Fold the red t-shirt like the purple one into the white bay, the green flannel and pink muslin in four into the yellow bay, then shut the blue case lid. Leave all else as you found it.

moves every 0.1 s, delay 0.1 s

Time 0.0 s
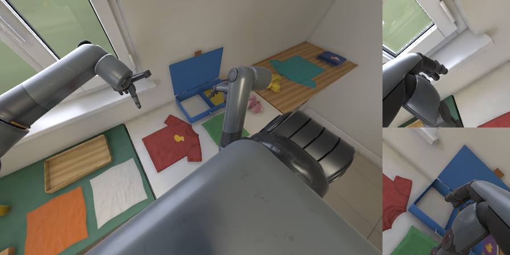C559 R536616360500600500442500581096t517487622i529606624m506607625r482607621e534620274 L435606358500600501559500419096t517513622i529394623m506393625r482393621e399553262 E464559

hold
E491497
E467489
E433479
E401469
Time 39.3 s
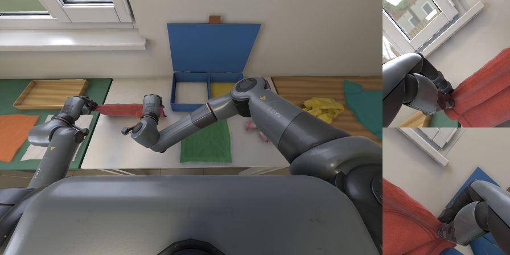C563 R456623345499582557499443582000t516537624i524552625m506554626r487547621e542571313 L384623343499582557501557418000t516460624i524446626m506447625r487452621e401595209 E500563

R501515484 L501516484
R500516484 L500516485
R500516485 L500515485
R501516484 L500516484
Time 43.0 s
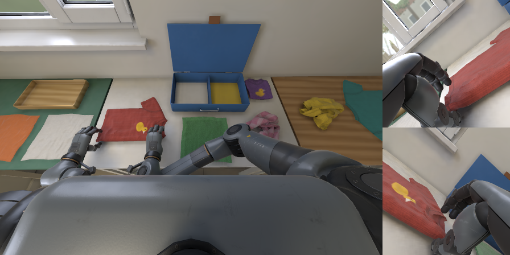C563 R457646316499582557499443582047t517513624i526577625m506578624r485578621e541600292 L385646314499582557501557418047t516486624i526422625m506422625r485422621e403581190 E500563

Rt500501500 Lt500498501
L500500500
Rt500501500
Rt500501500 Lt500499499
Rt500501499
hold
Rt500501500
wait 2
R500494496e503504497 L501493496
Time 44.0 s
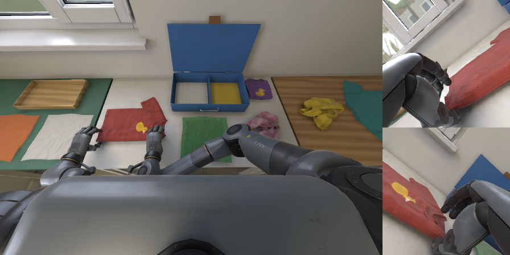C563 R457646316499582557499443582045t517516624i526577625m506578624r485578621e542599292 L385646314499582557501557418045t517484623i526422625m506422625r485422621e403581190 E500563

R500487492e504504497 L501486492
R501481491499500500500 L500480490
R501477493498500500500 L500478493498500500500
R500477501493500499500 L500478502492500500500
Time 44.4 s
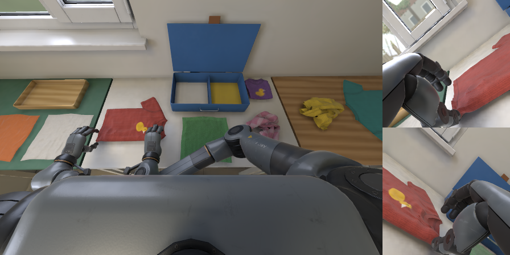C563 R457640313499583556499444583045t517516624i526577625m506578624r485578621e542600292 L385640311499582557502557418045t517484623i526422625m506422625r485422621e404576187 E500563

R499479510487500499500 L500478511487500499500
R500481518485500500500 L500480519485500499500
R500483523485500500500e508492510 L500483523485500500500
R500487525486500500500e506492509 L500487525486500500500
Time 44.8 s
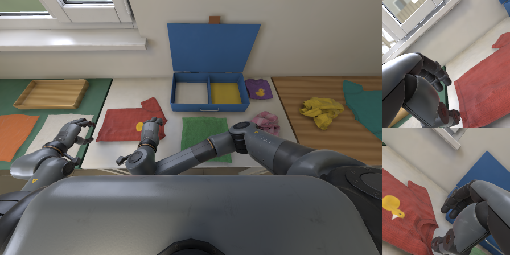C563 R457631317499592540498460592045t517516624i526577625m506578624r485578621e546599294 L385631316500592540502540408045t517484623i526423625m506422625r485422621e401575188 E500563

R499492525486500500500e505494507 L500492525486500500500
R499496525488500500500e503495506 L499496525488500500500
R499498526490500500500e502495505 L500498526490500500500
R499500528491500500500e500494505 L501500528491500500500
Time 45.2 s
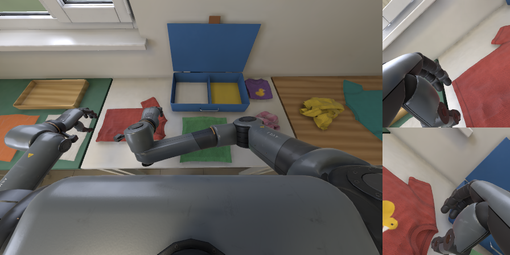C563 R457628328500598521498479598045t517516624i526577625m506578624r485578621e548596298 L385628326500598521502521402045t517484623i526423625m506422625r485422621e391577202 E500563

R499501530491500500500e498493506 L501500530491500500500
R499501532491500500500e497492506 L501501533491500500500
R498501533491500500500e495492506 L501502533491500500500
R499502528493500500500e494492506 L500501528493500500500
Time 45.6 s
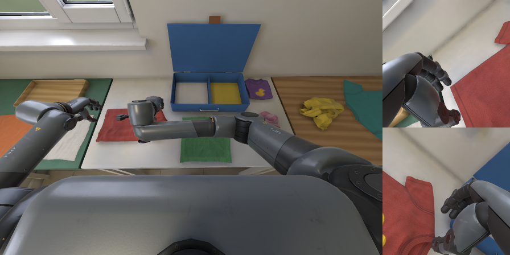C563 R456629341500600506498494600045t517516624i526577625m506578624r485578621e547593300 L385629339500600507502507400045t517484623i526423625m506422625r485422621e382576220 E500563

R500502520496500500500 L500501520495500500500
R500500510498500501500 L501500509
L501499502
hold
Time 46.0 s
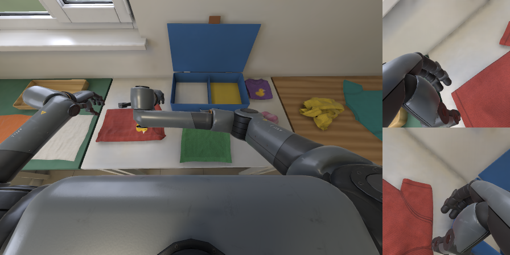C563 R456630348500600500498500600045t517516624i526577625m506578624r485578621e545590302 L385630346500600500502500400045t517484623i526423625m506422625r485422621e378575232 E500563

L500499500500500500500
L500500500
R500501501 L500502500
R500508501 L500508500
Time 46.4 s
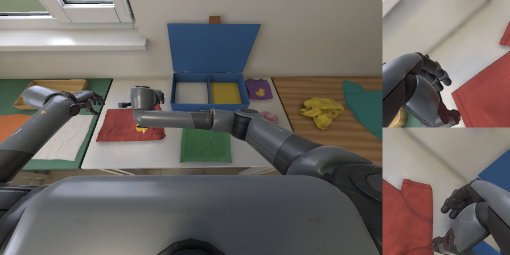C563 R456630348500600500498500600045t517516624i526577625m506578624r485578621e545590302 L385629346500600500502500400045t517484623i526423625m506422625r485422621e378575232 E500563

R498516501 L500516501
R497525502 L499525503
R497530503 L498530503
R498528503 L499528502
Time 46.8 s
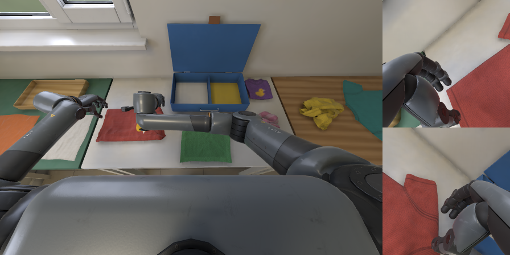C563 R455638349500600500498500600045t517516624i526577625m506578624r485578621e544592301 L385638347500600500502500400045t517484623i526423625m506422625r485422621e380578234 E500563

R499523502 L500524501
R500518501 L500518501
R500514500e498501499 L500514500
R500511500e499500500 L500510500
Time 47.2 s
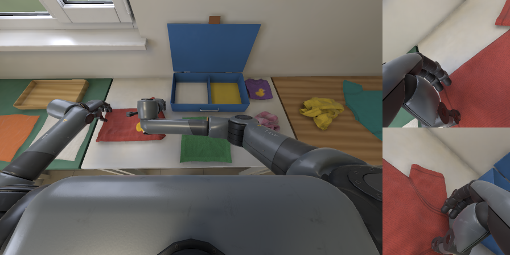C563 R454648350500600500498500600045t517516624i526577625m506578624r485578621e542594298 L385648348500600500502500400045t517484623i526423625m506422625r485422621e382583235 E500563

R500508500e499500500 L500508500
R500505500 L500505500
R501502500 L500502499
R501502500
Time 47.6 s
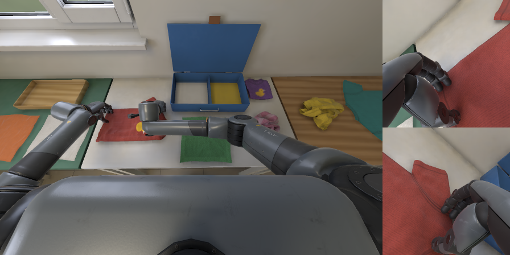C563 R454651350500600500498500600045t517516624i526577625m506578624r485578621e542594298 L385651348500600500502500400045t517484623i526423625m506422625r485422621e383585236 E500563

L500501500m500501500
hold
Ri500501500
Rt500503500i500497500m500497500r500497500 Lt500498500i500503500m500503500r500503500
R501502499t500505500i500495500m500495500r500495500 L500501499t500495500i500505500m500505500r500505500
R501502498 L500501498m500505500
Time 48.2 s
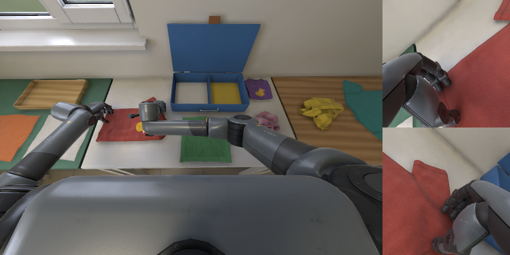C563 R454651350499600500498500600043t517517624i526576625m506576624r485576621e542594298 L385651348500600500502500400043t517483623i526424625m506424625r485424621e383585236 E500563

R501502498t500505500i499495500m500495500r500495500 L500501497i500505500m500505500r500505500
R500502498t500505500i499495500m500495500r500495500 L500501497t500496500i500505500m500505500r500505500
R500502497t500505500i499494500m500495500r500495500 L500501498i500505500m500505500r500505500
R501502497t500506500i499494500m500495500r500495500 L500501498t500497500i500505500m500505500r500505500
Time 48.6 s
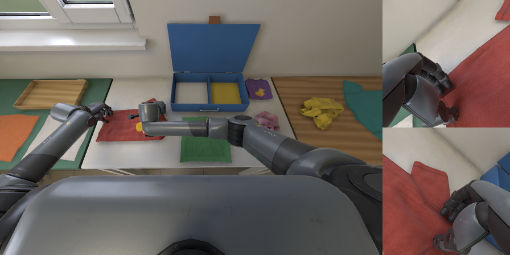C563 R454651349499600500498500600033t517521624i526571625m506570625r485570621e542594298 L385651347500600500502500400032t517478623i526429625m506430625r485430621e383585235 E500563

R501502498t500506500i499494500m500495500r500495500 L500501497t500496500i500505500m500505500r500505500
R501502498t500506500i499494500m500495500r500495500 L500501497i499505500m500505500r500505500
R501502497t500506500i499494500m500495500r500495500 L500501498t500496500i499505500m500505500r500505500
R501502497t500506499i499494499m500495500r500495500 L500501498t500496500i499506500m500505500r500505500
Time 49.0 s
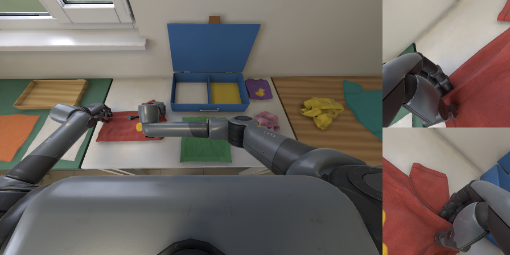C563 R454651347499600500498500600020t517527624i525564625m506564625r486564621e542594298 L385651346500600500502500400022t517474623i525435625m506436625r486436621e383585233 E500563

R501502498t500507499i499493499m500495500r500495500 L500501497t500496500i499506500m500505500r500505500
R501502498t500506500i499494500m500495500r500495500 L499501497t500496500i499506500m500505500r500505500
R501502498m500495500r500495500 L499501498t500496500i499506500m500505500r500505500
R501502497t500505500i500495500m500495500r500495500 L500501498t500496500i499506500m500505500r500505500
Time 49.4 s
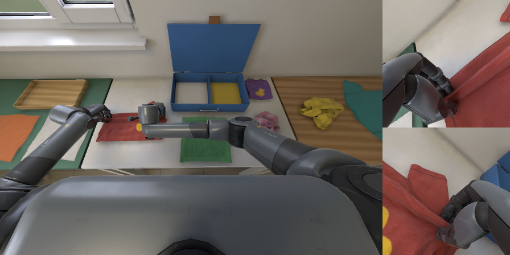C563 R454651346499600500498500600007t517534624i524557625m506558625r486558621e543595298 L385651344500600500502500400011t517470623i525442625m506442625r486442621e383584232 E500563

R501502497t500506500i499494500m500495500r500495500 L500501497t500496500i499507499m500505500r500505500
R500502497t500506500i499493500m500495500r500495500 L500501497t500495500i499507499m500505500r500505500
R500502497t500507499i499492498m500494499r500495500 L500501498t500495500i499506499m500506500r500505500
R501502497t500503499i500496499m500493499r500495500 L500501498t500495500m500506500r500505500
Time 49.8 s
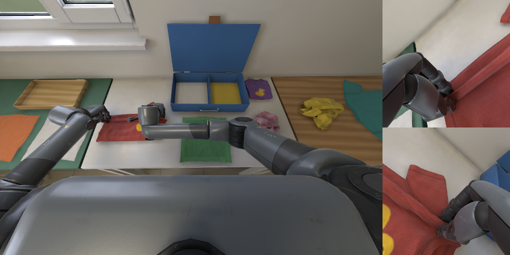C563 R454650345499600500498500600001t516536625i524554626m506554626r487552621e543595297 L385651343500600500502500400001t516466624i524448625m506447625r487448621e383584231 E500563

Rt501511497i499492498m500496498 Lt500494500i500504499
Rt502523491i499485494m500493496 Lt501491498i500506498m500503498
Rt504534485i498479491m500491494 L499502499t503479493i499513495m500507496
Rt505536483i498478490m500489494 Lt504468486i498519491m500511494
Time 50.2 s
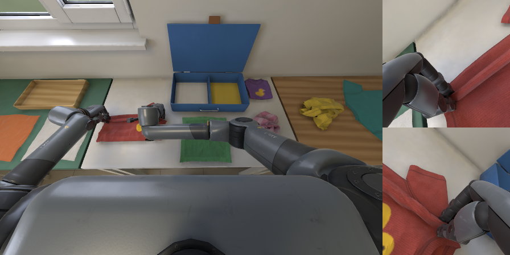C563 R454650345499600500498500600000t516537625i524553626m506553626r487548621e543595297 L385650343500600500502500400000t516465625i524449625m506449626r487452621e383584231 E500563

R500502500m500489494 Lt505466484i498521490m500512494
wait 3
R501498500 L499497500
R501493500 L499492500
R501486499 L499486500
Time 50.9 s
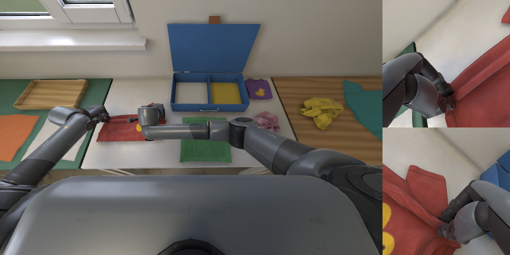C563 R454650345500600500498500600000t516537624i524553626m506553625r487548621e543595297 L385650343500600500502500400000t516464624i524450625m506450626r487452621e383583230 E500563

R500481498499500500500 L500481499499500500500
R500480497497500499500 L500480497497500500500
R501481495496500499500 L500480495496500500500
R500482493496500500500 L500481494496500500500
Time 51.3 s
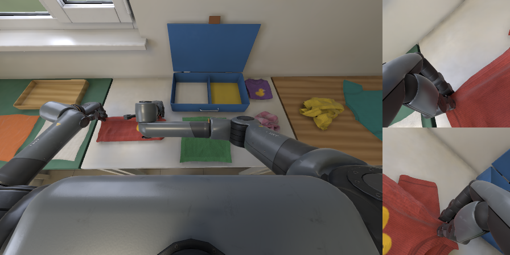C563 R455643344500600498498502600000t516537624i524553626m506553625r487548621e544594298 L385643342500600498502498400000t516464624i524450625m506450626r487452621e381579230 E500563

R501482492496501500500e501496504 L501481492496500500500
R501482491495500500500 L501482491495500500500
R500482491495500500500 L500483491495500500500
R500483490494500499500 L500483490494500500500
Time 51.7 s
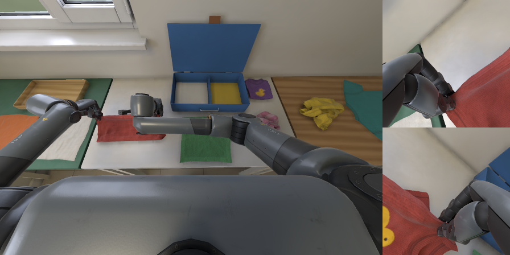C563 R455635340500600491498509600000t516537624i524553626m506553625r487548621e544593299 L385635338500600491502491400000t516464624i524450625m506450625r487452621e378573229 E500563

R500484489492500499500e498493506 L500484489492500500500
R500484488491500500500e501488510 L500484489491500500500
R501485488491500500500e502486511 L501485488491500499500
R501486488491500500500e501486511 L501486488491500499500
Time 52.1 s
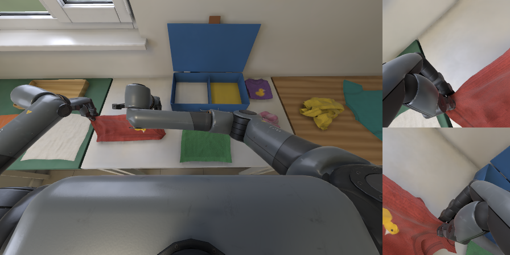C563 R455628335500598480498520598000t516537624i524553626m506553625r487548621e544590302 L385628333500598481502481402000t516464624i524450625m506450625r487452621e376567229 E500563

R500487487491500500500e500487510 L500487487490500500500
R500488487489500499500e500487509 L500487488489500500500
R500489488487500499500e500486509 L500488488488500500500
R501490489487500500500e500486509 L500490488487500500500
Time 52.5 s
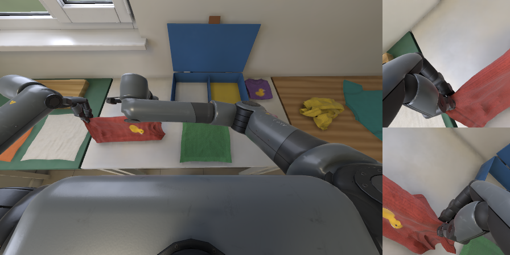C563 R455622328501594466498534594000t516537624i524553626m506553625r487548621e544584306 L385622327501594466502466406000t516464624i524450625m506450625r487452621e374561231 E500563

R501490489487500500500e501487508 L500491488487500500500
R500492490490500500500e500490506 L500492490489500500500
R500495492493500500500e500493504 L500494493493500499500
R500497496496500500500 L500498496496500499500
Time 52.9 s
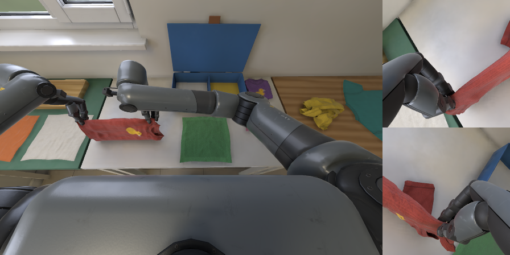C563 R455617323501587450498550587000t516537624i524553626m506553625r487548621e544579309 L385617321501587450502450413000t516463624i524450625m506450625r487452621e373556235 E500563

L500499499
hold
hold
hold
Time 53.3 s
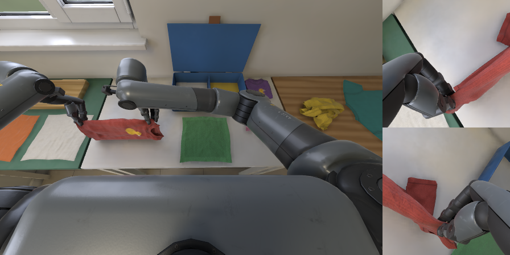C563 R455617322501585447498553585000t516538624i524553626m506553625r487548621e544578310 L385616320501585447502447415000t516463624i524450625m506450625r487452621e373555236 E500563

hold
hold
hold
hold
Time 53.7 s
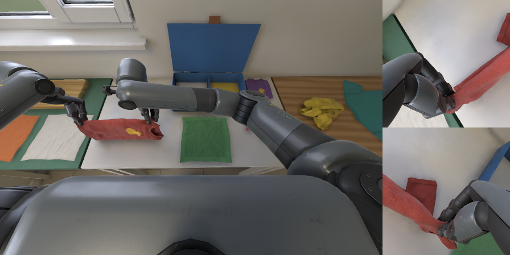C563 R455617322501585447498553585000t516538624i524553626m506553625r487548621e544578310 L385617320501585447502447415000t516463624i524450625m506450625r487452621e373555236 E500563

hold
hold
hold
hold
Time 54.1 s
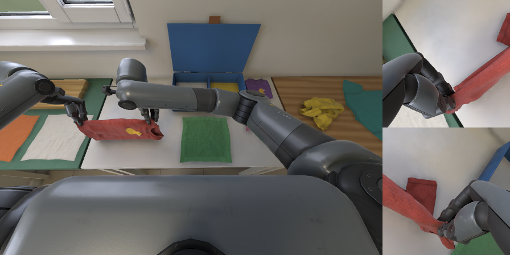C563 R455617322501585447498553585000t516538624i524553626m506553625r487548621e544578310 L385617320501585447502447415000t516463624i524450625m506450625r487452621e373555236 E500563

hold
hold
hold
hold
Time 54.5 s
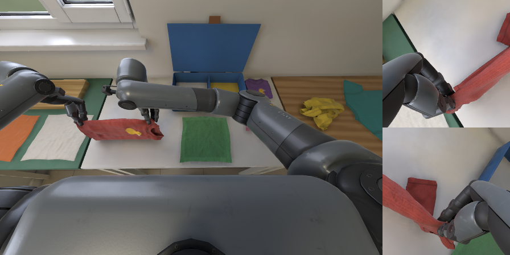C563 R455617322501585447498553585000t516538624i524553626m506553625r487548621e544578310 L385617320501585447502447415000t516463624i524450625m506450625r487452621e373555236 E500563

hold
hold
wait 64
R501502503e501496502 L500502503
R501504507e502492504 L500504507
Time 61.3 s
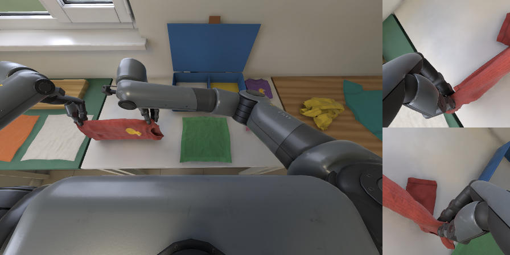C563 R455617322501585447498553585000t515538624i524553626m506553625r487548621e544578310 L385617320501585447502447415000t516463624i524450625m506450625r487452621e373555236 E500563

R500507512e502488506 L500506512
R500509515e502486507 L500509515
R500510517e501486507 L499510516
R500510516e499491504 L499510516
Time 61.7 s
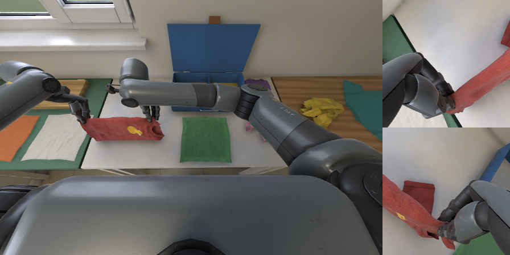C563 R455620327501585447498553585000t515538624i524553626m506553625r487548621e545573312 L385620325501585447501447415000t516463624i524450625m506450625r487452621e373556241 E500563

R500510515 L500511515
R500511514 L500512514
R501512514 L500512514
R500513514 L500513514
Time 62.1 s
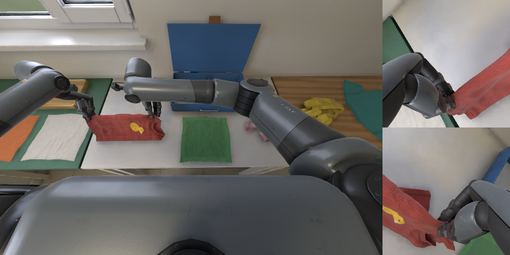C563 R455624333501585447498553585000t515538624i524553626m506553625r487548621e544571313 L385624332502585447501447415000t516463624i524450625m506450625r487452621e374560248 E500563

R500513513 L500513513
R500513512 L500513511
R501514511 L500514510
R500515510 L500515510
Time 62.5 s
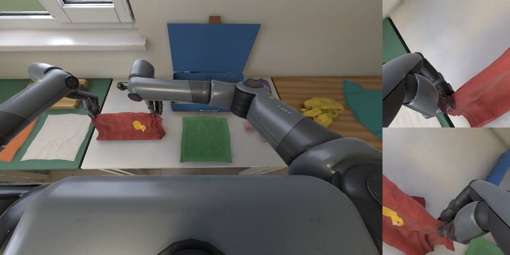C563 R455630339501585447498553585000t515538624i524553626m506553625r487548621e541572312 L385630337501585447501447415000t516463624i524450625m506450625r487452621e376566253 E500563

R500516510 L500516510
R500516509 L499516510
R500516508 L499517508
R501517507 L500517507
